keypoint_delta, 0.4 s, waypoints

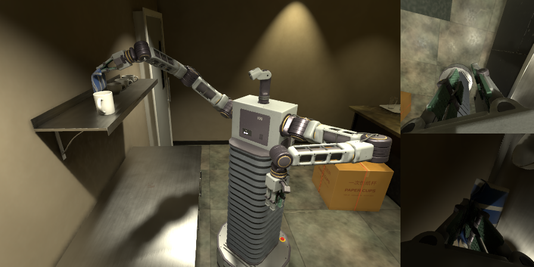R -501 169 1200, -94 34 3, 34 94 -2, 6. L 301 693 787, -1 100 1, -89 0 -46, 29. Camera 944, -1 41 91, 100 3 0

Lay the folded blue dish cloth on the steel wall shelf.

R488542500503509499499498499 L499499500
